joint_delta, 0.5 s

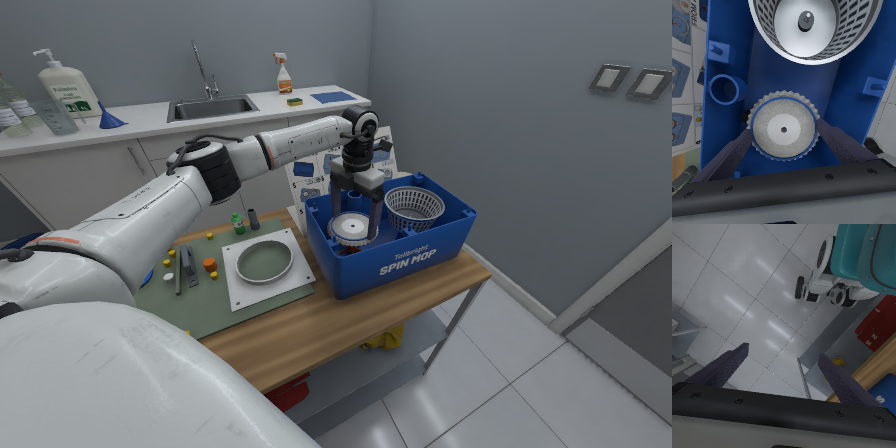R joints 120 73 -86 127 -62 110 -120, 301 -301 322, 0 0 -100, 0 100 0, 128. L joints 82 36 -76 64 -100 96 14, 584 295 148, -1 0 -100, -21 -98 0, 120. Torso joints 391. Base. Head 34 40. Camera 140 48 569, 63 43 -65, 56 -83 0

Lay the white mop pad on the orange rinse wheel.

L470494492491488462497494 B500500500
